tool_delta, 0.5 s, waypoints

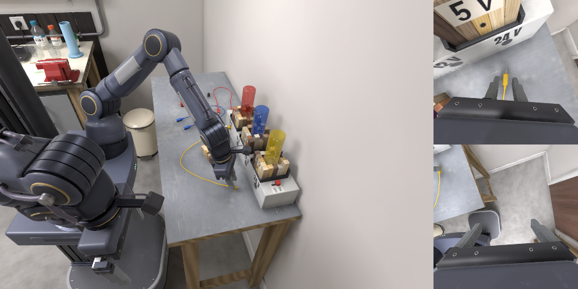R -144 461 198, 14 99 1, 3 0 -100, 110. L 85 715 545, 33 94 -9, -26 0 -97, 28. Base. Camera 754, 3 70 72, 100 -4 0

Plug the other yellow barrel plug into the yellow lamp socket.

R500500500 L493500521500500500500
